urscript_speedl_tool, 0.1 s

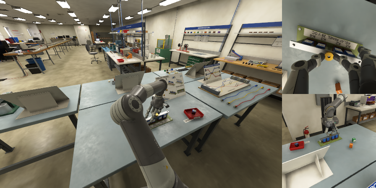R 138 596 609, 0 100 0, -78 0 -62, 23, tips 0 -24 175, 30 97 176, 0 22 178, -30 95 176. Base. Camera 696, 0 54 84, 100 0 0

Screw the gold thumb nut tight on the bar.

speedl(in_tool([0.000, 0.000, 0.000, -0.03, -0.02, -0.72]), a=5)
rq_move(211)
set_thumb([0.000, -0.014, 0.001])
set_index([0.000, 0.000, 0.000])
set_middle([0.000, 0.012, 0.001])
set_ring([0.000, 0.000, 0.000])
set_base([0.000, 0.000, 0.00])
